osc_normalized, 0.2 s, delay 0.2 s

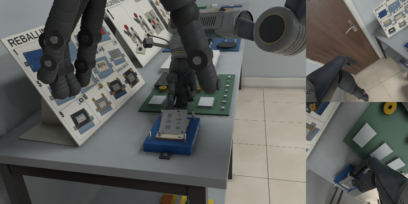R 465 -179 51, -6 96 -27, 2 -27 -96, 12, tips 15 33 124, 23 60 125, 7 60 125, -10 40 66, -21 39 60. L 362 289 302, 0 0 -100, -100 0 0, 96, tips 15 12 123, 21 -106 124, 4 -106 125, -13 -107 122, -28 -104 102. Base. Camera 272 521 390, 30 -86 -41, -95 -29 -9

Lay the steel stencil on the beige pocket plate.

[-0.005, 0.031, -0.009, 0.000, 0.000, 0.000, 0.74, 0.000, 0.000, 0.000, 0.000, 0.000, 0.000, 0.000, 0.000, 0.000, 0.000, 0.000, 0.000, 0.000, 0.000, 0.000, 0.000, 0.000, 0.000, 0.000, 0.000, 0.000, -1.00, 0.000, 0.000, 0.000, 0.000, 0.000, 0.000, 0.000, 0.000, 0.000, 0.000, 0.000, 0.000, 0.000, 0.000, 0.000, 0.000, 0.000, 0.000]
